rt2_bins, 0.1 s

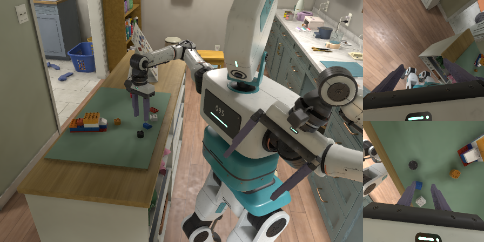R 262 -432 76, 0 0 -100, 46 -89 0, 49. L 250 285 322, 35 -25 -90, 40 -83 39, 128. Base. Camera 637 645 770, -40 -74 -53, -89 45 4

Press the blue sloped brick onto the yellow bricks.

0 122 130 124 128 127 123 157 128 128 128 128 128 128 0 128 128 128
